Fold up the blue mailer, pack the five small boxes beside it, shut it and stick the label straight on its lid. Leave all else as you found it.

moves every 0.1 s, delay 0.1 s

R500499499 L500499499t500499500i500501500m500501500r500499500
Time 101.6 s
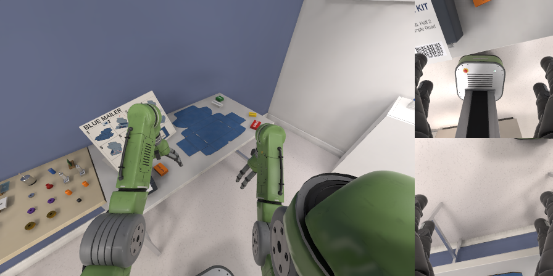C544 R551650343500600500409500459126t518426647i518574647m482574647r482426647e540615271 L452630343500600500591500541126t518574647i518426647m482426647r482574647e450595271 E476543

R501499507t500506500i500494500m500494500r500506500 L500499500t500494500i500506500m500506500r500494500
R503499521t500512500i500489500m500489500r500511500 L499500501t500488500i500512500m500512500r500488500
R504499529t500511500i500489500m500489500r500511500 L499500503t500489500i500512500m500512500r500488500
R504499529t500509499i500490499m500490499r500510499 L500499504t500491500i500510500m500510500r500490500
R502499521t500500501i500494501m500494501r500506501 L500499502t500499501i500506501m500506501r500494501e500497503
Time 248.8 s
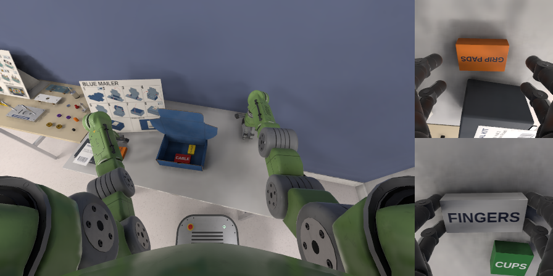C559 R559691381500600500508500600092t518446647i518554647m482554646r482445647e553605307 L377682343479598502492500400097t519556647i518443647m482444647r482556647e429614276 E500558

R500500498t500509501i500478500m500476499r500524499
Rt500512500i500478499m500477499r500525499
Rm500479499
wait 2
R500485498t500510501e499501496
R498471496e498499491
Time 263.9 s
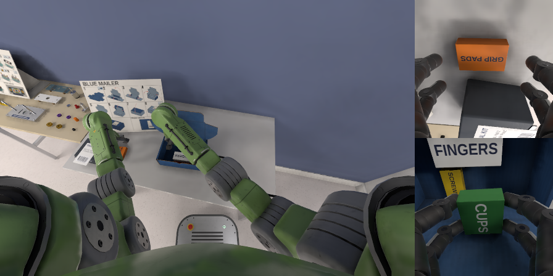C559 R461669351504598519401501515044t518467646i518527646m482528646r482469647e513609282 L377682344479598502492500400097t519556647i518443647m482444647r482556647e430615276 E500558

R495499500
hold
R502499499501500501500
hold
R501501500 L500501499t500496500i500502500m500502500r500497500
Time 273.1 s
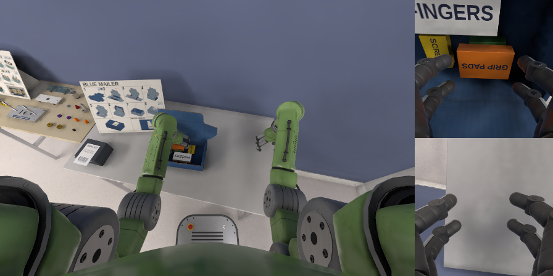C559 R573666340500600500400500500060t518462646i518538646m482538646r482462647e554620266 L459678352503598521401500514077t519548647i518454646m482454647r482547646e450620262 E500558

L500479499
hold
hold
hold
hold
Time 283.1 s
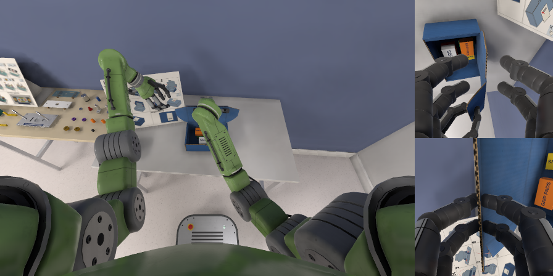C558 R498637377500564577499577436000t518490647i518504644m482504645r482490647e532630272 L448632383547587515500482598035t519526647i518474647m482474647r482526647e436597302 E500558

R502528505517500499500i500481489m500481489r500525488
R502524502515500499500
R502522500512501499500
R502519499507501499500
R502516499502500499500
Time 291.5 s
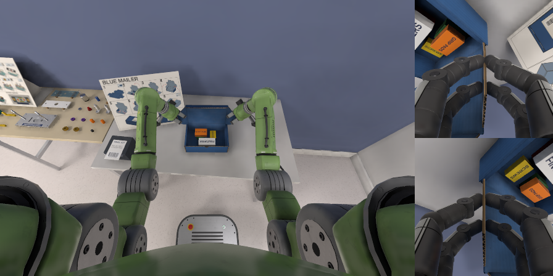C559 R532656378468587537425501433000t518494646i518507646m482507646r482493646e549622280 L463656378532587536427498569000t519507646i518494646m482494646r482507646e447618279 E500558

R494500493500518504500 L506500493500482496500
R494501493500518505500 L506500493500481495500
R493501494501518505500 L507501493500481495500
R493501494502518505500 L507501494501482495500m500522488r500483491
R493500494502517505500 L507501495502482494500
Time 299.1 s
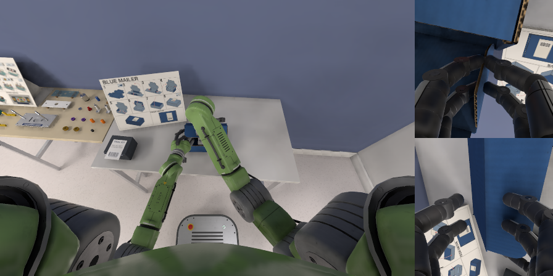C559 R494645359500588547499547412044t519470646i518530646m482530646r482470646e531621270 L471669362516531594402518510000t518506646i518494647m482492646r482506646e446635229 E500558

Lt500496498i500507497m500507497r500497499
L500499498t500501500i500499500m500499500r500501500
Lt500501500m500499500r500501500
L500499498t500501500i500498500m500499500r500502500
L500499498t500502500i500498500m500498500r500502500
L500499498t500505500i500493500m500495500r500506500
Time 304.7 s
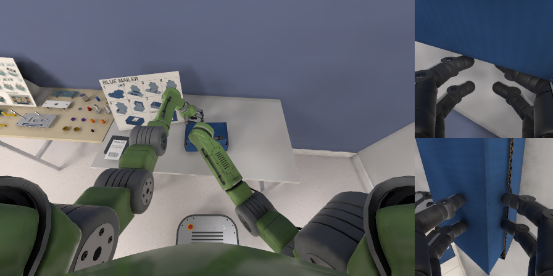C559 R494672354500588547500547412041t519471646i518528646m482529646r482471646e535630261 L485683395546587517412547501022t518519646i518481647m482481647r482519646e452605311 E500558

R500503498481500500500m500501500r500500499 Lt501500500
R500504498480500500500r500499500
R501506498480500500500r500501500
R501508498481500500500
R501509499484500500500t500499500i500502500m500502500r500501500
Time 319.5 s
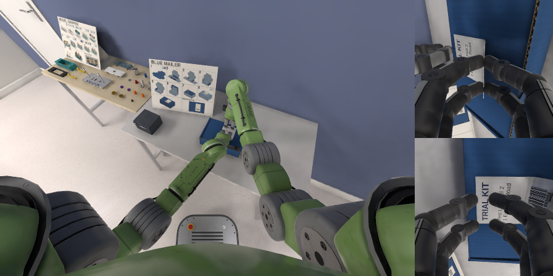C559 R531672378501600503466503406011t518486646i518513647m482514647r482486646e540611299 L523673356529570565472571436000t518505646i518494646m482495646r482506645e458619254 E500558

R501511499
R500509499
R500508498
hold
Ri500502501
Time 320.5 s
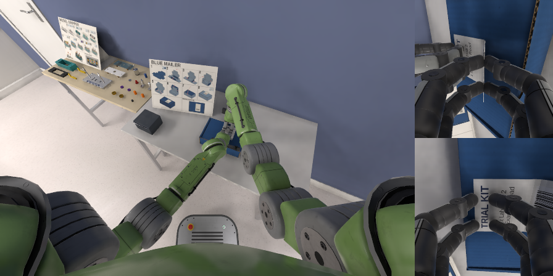C558 R531677379501600504466504406011t518486646i518513646m482514646r482486646e540613300 L523673357529570565472571436000t518506646i518494646m482495646r482506645e458619256 E500558

Lt500501500i500498500m500498500r500501500
Ri500503502 L500498499t500502500i500497500m500497500r500502500
L500498499t500506500i500494500m500494500r500506500
L500498498t500513500i500488501m500488501r500513500
Rr500499501 Lt500516499i500487501m500487501r500517500
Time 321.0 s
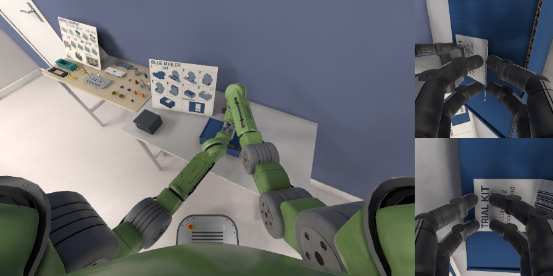C558 R531676379501600504466504406011t518486646i518513646m482514646r482487646e540613300 L523673357529570565472571436002t518509647i518491646m482492646r482510646e458619256 E500558

Rm500500501 L499498497t500514498i500490500r500516499
Rr500498501 Lt500509498m500494500r500511499
L498499494500501500500r500507499
R500508498500500500500m500500501 Lt500498500i500506499m500506499r500496499
Rm500500501r500499500 L498499494t500489499i500514496m500514496r500486497
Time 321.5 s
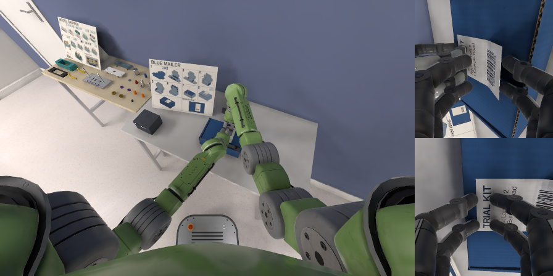C559 R530676378501600504466504406012t518486646i518515646m482514647r482486647e540613299 L523672356529569566471572437035t518529645i518478646m482478647r482528646e457619254 E500558

Lt500484497i500518493m500518493r500478494
Ri500502502 L499500498t500487497i500515494m500515494r500481495
L499501499t500504502i500488503m500488503r500505502
L499501498i500483506m500483506r500513505
Rr500500499 L499500498t500508503
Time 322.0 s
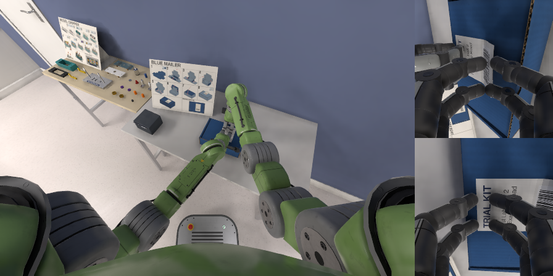C558 R531676379501600504466504406012t518486646i518514646m482513647r482485647e540612301 L522672355530570565471572437006t518515644i518493641m482493642r482510642e457619254 E500558

hold
hold
Rm500502501 L500500500
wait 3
L501500501
hold
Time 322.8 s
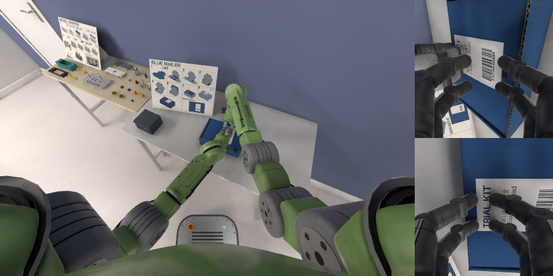C558 R531676379501600503466504406011t518486646i518514646m482513646r482486646e540612301 L522672354529570565471572436030t518523647i518477647m482478647r482523647e456619253 E500558

Rm500503501
L500501500
hold
Ri500503502
Ri500503503 L497498494
Rm500503502 L493495484
R500504497 L483491480
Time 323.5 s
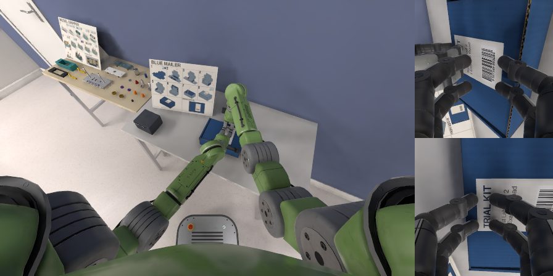C558 R530676379501600503466504406012t518486646i518514646m482514646r482486646e540612301 L521672353529570565471572436030t518523647i518477647m482478647r482523647e456619252 E500558

R500497497 L470488484e480501475
R499492495 L460487493501499499500e481505474
R497488490m500500499 L454487501503498499500e485505476
R494490481499500500500i500499498m500498498 L452487509505497499500
R491496472498500501500 L453488516507496498500e498505486
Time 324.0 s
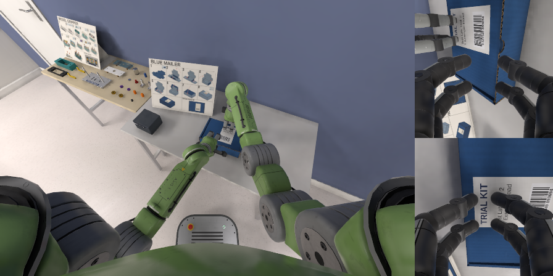C559 R530673376501600503466504406014t518486646i518516649m482516648r482486646e540613297 L504665347530568567473573437030t518523647i518477647m482478647r482523647e446619238 E500558

R490500470498500501500i500498498 L457491518507496498500e502509492
R491503472 L464492517506497498500e503507496
R493506480498500500500 L476494513505498499500e503503499
R497510491 L489498506e501501500
R499511498 L498500501501499500500e500501500
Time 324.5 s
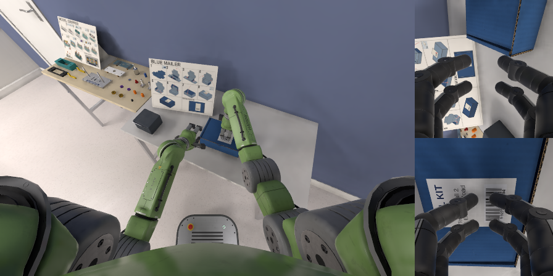C559 R525673363500600501465501406012t518486646i518514647m482514646r482486646e539617287 L484660356529560575479580444030t518523647i518477647m482478647r482523647e447621235 E500558

R500511499
R501508498
Rr500500501
R501506498t500499501 L500500499
hold
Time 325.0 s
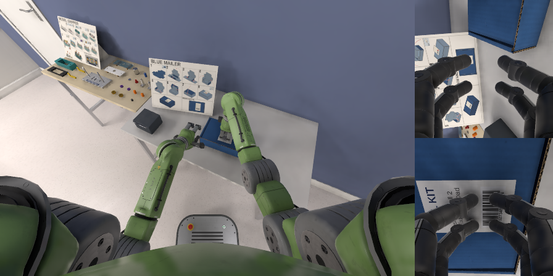C558 R525675363500600501466501406011t518487646i518514646m482514646r482486646e539618287 L483659357528559576479581445030t518523647i518477647m482478647r482523647e447621235 E500558

hold
Rt500498501r500500501
Ri500499500
hold
Rt500497501
hold
L501500499
hold
Ri500498500r500499501
Rt500496502
R501505497
R501496497500499500500
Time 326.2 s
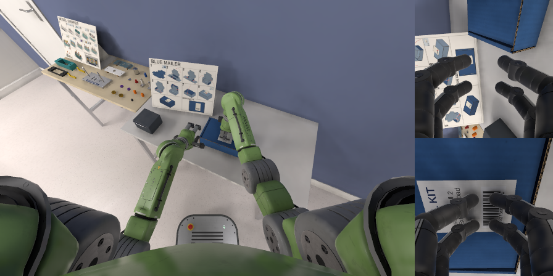C558 R525675363500600501465501406011t518487646i518514647m482514646r482486646e539618287 L483659357528559576479581445030t518523647i518477647m482478647r482523647e447621235 E500558

R503485496502499500500r500499501
R512477492504500499500t500499500i500501500
R523475485505500498500t500502499r500501499
R533477479505500498500
R540479476506500498500t500502499
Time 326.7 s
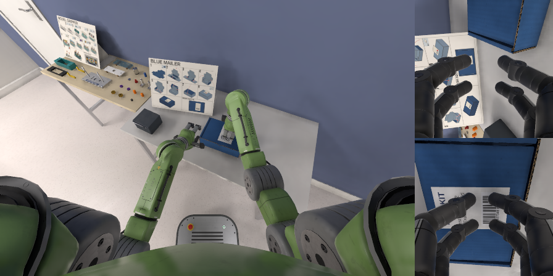C559 R530667359502600506466507406013t518484648i518513647m482514646r482485647e542618279 L483659356528559576479581445030t518523647i518477647m482478647r482523647e447621234 E500558

R543480476506500497500
R542480476505500497500
R536483479505500498500
R529486483504500498500
R516492490
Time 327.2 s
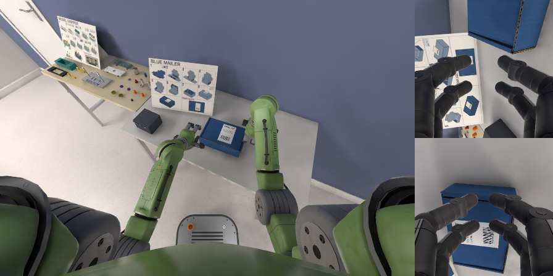C559 R550657348505598517466518408012t518486647i518514647m482514646r482486646e548621264 L483659357528559576479581445030t518523647i518477647m482478647r482523647e446621234 E500558

R505497496 L500499499
hold
R500500500
hold
hold
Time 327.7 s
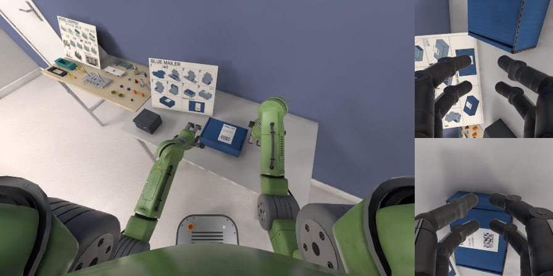C559 R556654345506598519467520408012t518486647i518514647m482514646r482486646e548621261 L483659357528559576479581445030t518523647i518477647m482478647r482523647e447621234 E500558

hold
hold
hold
hold
hold
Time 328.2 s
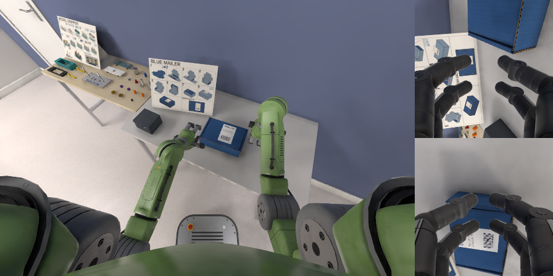C559 R556654345507598519467520408012t518486647i518514647m482514646r482486646e548621261 L483659357528559576479581445030t518523647i518477647m482478647r482523647e447621234 E500558

hold
hold
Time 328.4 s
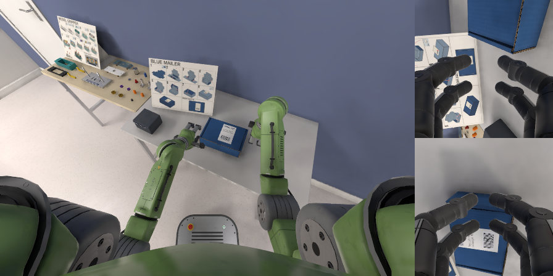C559 R556654345507598519467520408012t518486647i518514647m482514646r482486646e548621261 L483659357528559576479581445030t518523647i518477647m482478647r482523647e447621234 E500558

hold
hold
R500499499
done
